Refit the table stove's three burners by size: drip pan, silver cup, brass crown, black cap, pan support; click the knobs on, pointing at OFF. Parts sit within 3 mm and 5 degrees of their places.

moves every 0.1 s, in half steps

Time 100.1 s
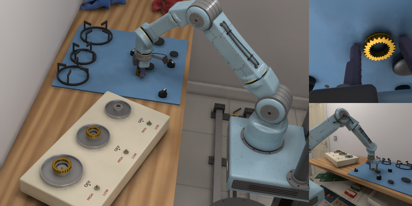C540 R514811661499600500478500597047e559705619

R498502506
hold
hold
R500500500500500500493
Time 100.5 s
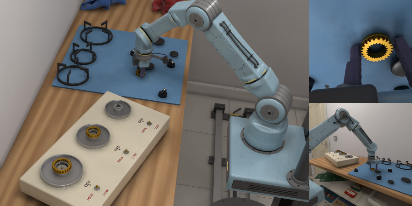C540 R514811661499600500478500597042e559706619

hold
hold
hold
R500496500500500500495
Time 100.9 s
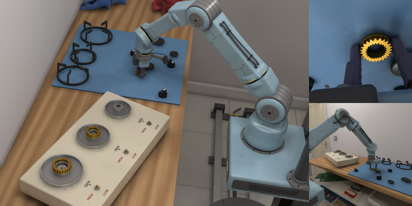C540 R514811661499600500478500597039e559706619

R499482497
R498464489
R490452460
R483448430
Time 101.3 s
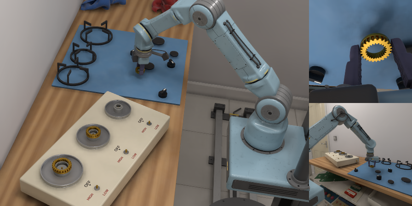C540 R512803656499600500478500597039e561702616

R479450411
R478456405
R478462405e506476435
R475464401
